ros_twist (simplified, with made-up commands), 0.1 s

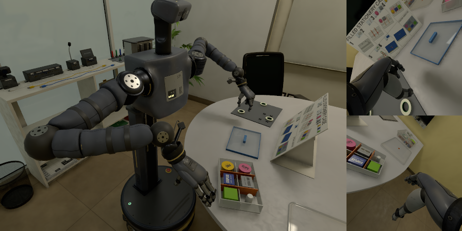R 440 -281 175, 0 0 -100, 97 26 0, 96, tips 15 -12 123, 21 106 124, 4 106 125, -13 107 122, -28 104 102. L 289 502 99, 0 0 -100, -98 18 0, 38, tips 15 -10 124, 15 -83 125, 6 -44 74, -10 -40 66, -21 -39 59. Base. Camera 653 -647 705, -55 66 -52, 76 65 2

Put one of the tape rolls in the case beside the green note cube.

right_twist: {linear: {x: 0.000, y: 0.000, z: 0.000}, angular: {x: 0.00, y: 0.00, z: 0.00}}
right_gripper: {position: 0.096}
right_thumb: {thumb_x: 0.000, thumb_y: 0.000, thumb_z: 0.000}
right_index: {index_x: 0.000, index_y: 0.000, index_z: 0.000}
right_middle: {middle_x: 0.000, middle_y: 0.000, middle_z: 0.000}
right_ring: {ring_x: 0.000, ring_y: 0.000, ring_z: 0.000}
right_little: {little_x: 0.000, little_y: 0.000, little_z: 0.000}
left_twist: {linear: {x: -0.099, y: 0.212, z: -0.012}, angular: {x: 0.02, y: 0.03, z: 0.32}}
left_gripper: {position: 0.038}
left_thumb: {thumb_x: 0.000, thumb_y: 0.000, thumb_z: 0.000}
left_index: {index_x: 0.000, index_y: 0.000, index_z: 0.000}
left_middle: {middle_x: 0.000, middle_y: 0.000, middle_z: 0.000}
left_ring: {ring_x: 0.000, ring_y: 0.000, ring_z: 0.000}
left_little: {little_x: 0.000, little_y: 0.000, little_z: 0.000}
cmd_vel: {linear: {x: 0.000, y: 0.000}, angular: {z: 0.00}}
